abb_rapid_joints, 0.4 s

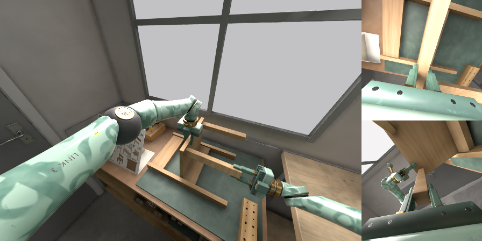R joints 34 64 -73 95 1 51 -45, 417 -207 260, 41 91 0, -34 16 -93, 32. L joints 93 -10 -117 37 -94 89 -7, 561 -11 275, -1 1 -100, -41 -91 0, 20. Torso joints 452. Base. Head 3 36. Camera 121 5 735, 80 5 -59, 6 -100 0
T_ROB_R: MoveAbsJ [34.4,64.5,-73.4,94.8,0.7,51.4,-44.7], vmax, fine, tool0;
T_ROB_R: g_MoveTo 31.6;
T_ROB_L: MoveAbsJ [93.0,-10.1,-117.3,36.8,-93.5,88.9,-6.6], vmax, fine, tool0;
T_ROB_L: g_MoveTo 19.9;
Set_torso [452.0];
Set_base [0.0,0.0,0.0];
Set_head [3.4,36.4];

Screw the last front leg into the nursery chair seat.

T_ROB_R: MoveAbsJ [27.1,63.4,-63.6,95.1,-6.7,50.7,-85.2], vmax, fine, tool0;
T_ROB_R: g_MoveTo 0.5;
T_ROB_L: MoveAbsJ [93.2,-9.9,-117.2,37.1,-93.4,88.9,-6.6], vmax, fine, tool0;
T_ROB_L: g_MoveTo 0.0;
Set_torso [450.7];
Set_base [0.0,0.1,0.0];
